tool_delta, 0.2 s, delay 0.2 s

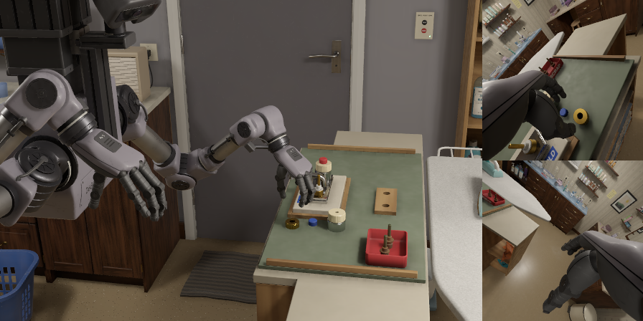R -211 510 1012, 0 100 0, 98 0 -21, 96, tips 15 -12 123, 26 105 124, 5 106 125, -16 106 122, -40 102 103. L 109 830 1652, 0 100 0, -73 0 68, 54, tips 15 -12 124, 24 -81 125, 5 -81 125, -11 -40 66, -27 -38 59. Base. Camera 927, -2 40 92, 100 4 0

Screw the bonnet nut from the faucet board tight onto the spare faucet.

R500500500 L505500532500500500501t500500500i500499500m500500500r500500500l500500499 B500500500
